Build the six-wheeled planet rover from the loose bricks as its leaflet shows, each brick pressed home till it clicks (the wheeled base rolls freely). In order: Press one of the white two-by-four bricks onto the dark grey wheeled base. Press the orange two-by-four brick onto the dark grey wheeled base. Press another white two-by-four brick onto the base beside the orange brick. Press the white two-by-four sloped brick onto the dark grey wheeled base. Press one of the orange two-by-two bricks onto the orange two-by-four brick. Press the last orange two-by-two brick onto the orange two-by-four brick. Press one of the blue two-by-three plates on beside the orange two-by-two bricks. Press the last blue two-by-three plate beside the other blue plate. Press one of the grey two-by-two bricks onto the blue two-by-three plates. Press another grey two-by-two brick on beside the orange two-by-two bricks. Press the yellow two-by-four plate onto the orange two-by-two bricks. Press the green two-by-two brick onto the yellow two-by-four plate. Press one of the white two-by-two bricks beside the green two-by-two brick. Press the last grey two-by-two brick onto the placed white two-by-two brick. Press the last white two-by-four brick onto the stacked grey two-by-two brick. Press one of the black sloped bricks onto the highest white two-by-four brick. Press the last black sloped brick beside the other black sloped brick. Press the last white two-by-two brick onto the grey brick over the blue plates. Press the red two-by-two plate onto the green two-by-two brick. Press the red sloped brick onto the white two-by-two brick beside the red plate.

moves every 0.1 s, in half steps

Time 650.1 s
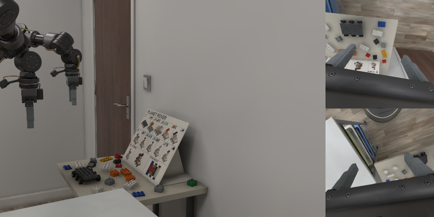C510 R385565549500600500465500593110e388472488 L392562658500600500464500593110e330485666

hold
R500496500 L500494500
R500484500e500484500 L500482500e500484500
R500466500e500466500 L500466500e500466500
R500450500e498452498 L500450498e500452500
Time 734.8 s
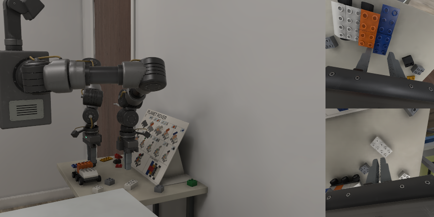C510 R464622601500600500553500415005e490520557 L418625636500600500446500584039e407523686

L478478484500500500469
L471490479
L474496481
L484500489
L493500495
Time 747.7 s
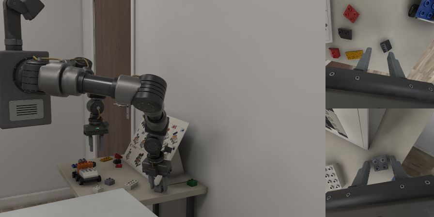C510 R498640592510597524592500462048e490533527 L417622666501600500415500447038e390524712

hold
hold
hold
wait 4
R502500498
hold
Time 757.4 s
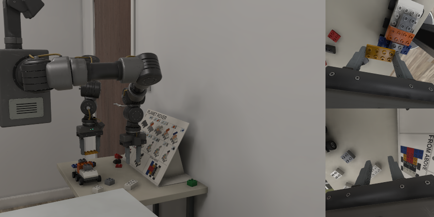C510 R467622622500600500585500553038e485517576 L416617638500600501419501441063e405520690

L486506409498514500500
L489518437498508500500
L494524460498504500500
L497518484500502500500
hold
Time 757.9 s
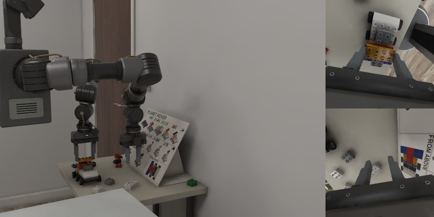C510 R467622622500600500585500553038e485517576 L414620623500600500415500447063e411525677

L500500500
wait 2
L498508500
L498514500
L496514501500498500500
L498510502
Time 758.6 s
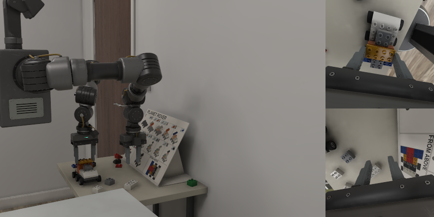C510 R467622622500600500585500553038e485517576 L413623623500600500415500447063e411526677

L498510502
L498512502
L500516500
L498524500500500502500
L498524500
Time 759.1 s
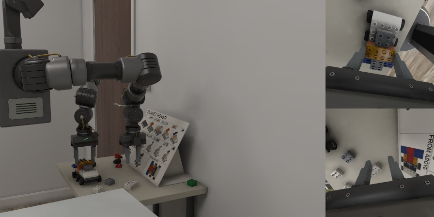C510 R467622622500600500585500553038e485517576 L414624623500600500415500447063e411528677

L498520500
hold
hold
hold
L498510502
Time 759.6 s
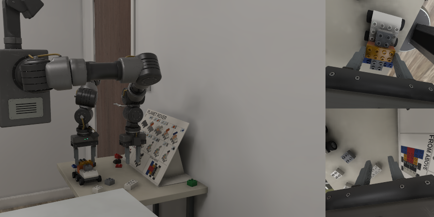C510 R467622622500600500585500553038e485517576 L414624623500600500415500447063e411528677

R504498499500502500540 L498502502500500500510
R511494492500516500540 L498500500500500500508
R519490484498530498540 L498498500
R524488477498538498540 L495484507500496500500
R525486474498540498540 L492468520500490500500
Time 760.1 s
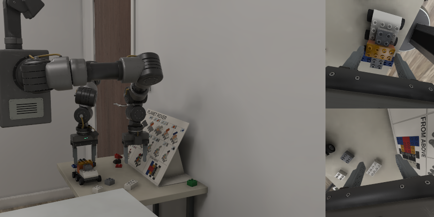C510 R471620619500600499594500535079e486516573 L413622624500600500416500445071e410527677

R525486474498540498536 L484470544500478500500
R526486476496542499500 L475482566500466500500
R526488478496542499500 L469492578500460500500
R526486478496542499500 L468496582500458500500
R526486476496540501500 L469498580500460500500
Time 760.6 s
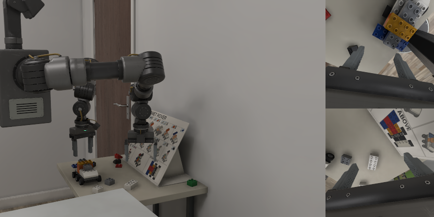C510 R478617613500600496600500500108e488515566 L407619641500600500437500423071e403524693

R525486474498540500500 L469500578500460500500e450490577
R525488474498540500500 L469502580500460500500
R526488476498540500500 L469504580500460500500
R526488478496542501500e504492479 L469508580500460500500
R526486478496542501500e502490481 L469510578500462500500
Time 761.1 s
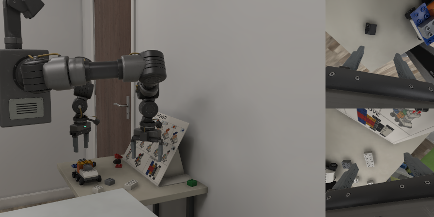C510 R484613607497600494594500465108e490514559 L399620661500600500467500406071e389523712

R524486479496540501500 L474512564500470500500
R526486476496540501500 L481514549500478500500
R526488476498540500500 L489510525
R526488476498540502500 L496504509
R526488478496540503500
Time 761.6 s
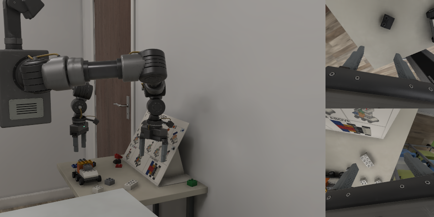C510 R490610601494600493576500435108e491513552 L396622669500600500479500402071e380525721

R527488480496542503500
R525490481496542501500
R525490481498540500500
R525490483498540502500
R527490482498540502500
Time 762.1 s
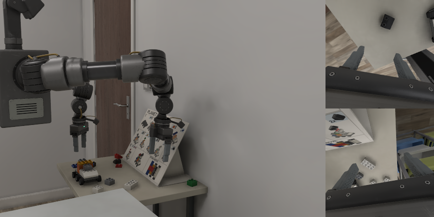C510 R497607596490599494548500412108e491513547 L396622669500600500479500402071e380525721

R527490482498542502500
R525492485498540502500
R528492486498540502500
R528494488498540502500
R529494490501540504500
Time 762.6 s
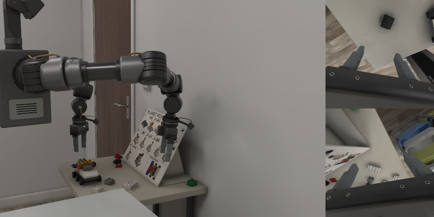C510 R504605593486599498515500401108e492514542 L396622669500600500479500402071e380525721

R527496491501540504500e501500485
R527496494500542502500
R530498496498542502500
R529502500498540502500
R529506504500540502500
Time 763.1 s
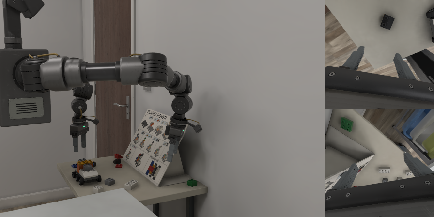C510 R511605592483599503479500402108e492515541 L396622669500600500479500402071e380525721

R532508508500540502500
R533512512500540502500 L500500500
R532518518500542500500
R531526524500540500500
R535538530500540498500
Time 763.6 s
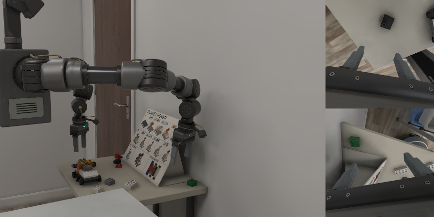C510 R519610595484598509446499416108e492520545 L396622669500600500479500402071e380525721

R536550536500540498500
R534570538499538496500
R529582541497532496500
R521584533497522495500
R513576524497512495500
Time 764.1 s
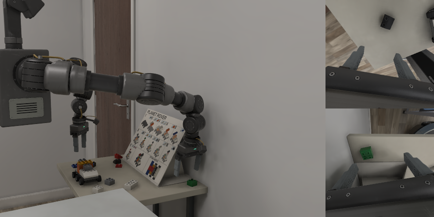C510 R526628604489599511426500433108e489533560 L396622669500600500479500402071e380525721

R506556511497506496500
R501532506
R500514502
R502506500
hold
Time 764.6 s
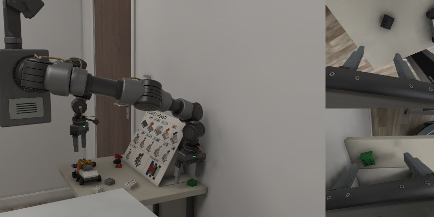C510 R527634605490599510425500434108e487539566 L396622669500600500479500402071e380525721

R500500500
hold
R498506500
R498520500
R498530500
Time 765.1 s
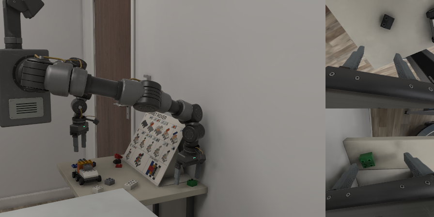C510 R527636605490599510425499434108e486541567 L396622669500600500479500402071e380525721

R498530500
R500518500
R500508500
hold
hold
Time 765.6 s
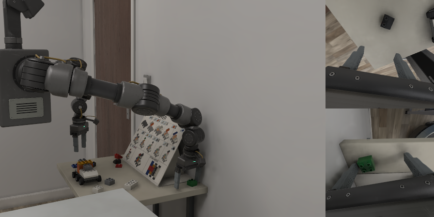C510 R527640606490599510425500434108e485544569 L396622669500600500479500402071e380525721

R500500500500500498460
R500500500500500498460
R500500500500502500460
R500500500500500500460
R498500500500500500460
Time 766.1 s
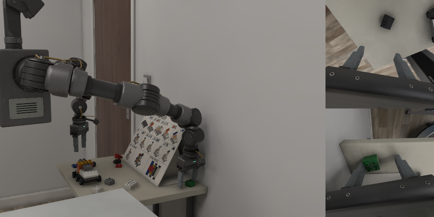C510 R527640606491599510425500434068e485544569 L396622669500600500479500402071e380525721

R500500500500500500460
R500498500500500500460
R500500498500500500469
hold
hold
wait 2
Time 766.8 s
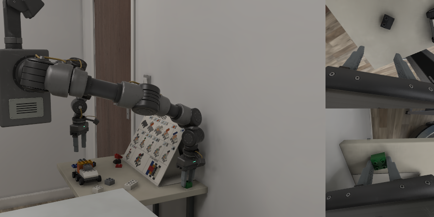C510 R527640605491599510424500435030e485544568 L396622669500600500479500402071e380525721

R493476493502498502500
R485454485503496504500
R468436464505492505500e536442395
R445438450506486507500
R425444444506482507500
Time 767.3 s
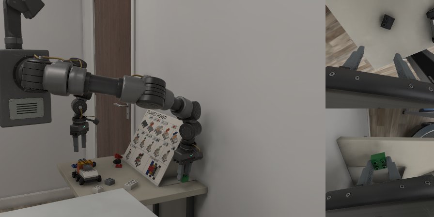C510 R521630600488599512428500431030e490535551 L396622669500600500479500402071e380525721

R415452452505476505500
R404462468503470505500
R395466485501466504500
R388474502500464502500
R388480512500462502500
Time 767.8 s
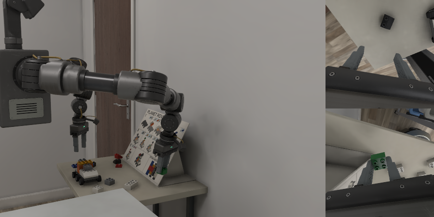C510 R497620593483598511447501415030e491529532 L396622669500600500479500402071e380525721

R386484521498460500500
R389486528498460500500e502488538
R392488532500460500500
R393490534500460498500
R393492536500460498500
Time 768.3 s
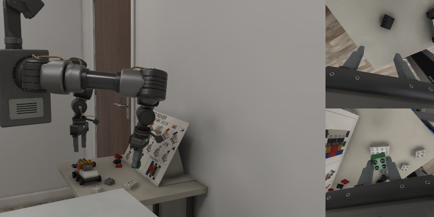C510 R470617601482598505479501402030e492528541 L396622669500600500479500402071e380525721

R393494538498462498500
R395494537500462498500e488496594
R395494537500462498500e481484608
R396494539500462498500e474482611
R396494541500462498500e464492615
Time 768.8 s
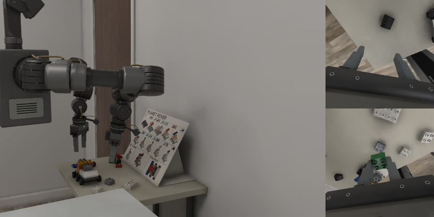C510 R444615610484599498512500401030e488526566 L396622669500600500479500402071e380525721

R396498539502462498500e454500617
R400500539502462498500
R404502538502462498500e439492612
R411504534502464500500e436480605
R430508526502470500500e443490581
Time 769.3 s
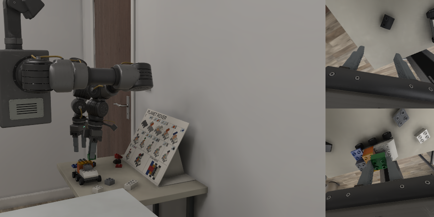C510 R419616620487599494544500410030e475524595 L396622669500600500479500402071e380525721

R453510520502478500500
R475508509500486500500
hold
hold
hold
